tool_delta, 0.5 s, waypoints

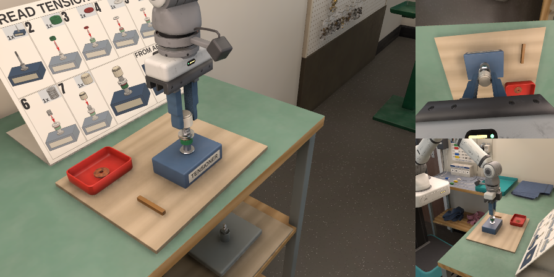R -54 340 557, 0 100 0, -62 0 -79, 26. Camera 457, -2 57 82, 100 4 0

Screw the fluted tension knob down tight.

R500500499500500500515
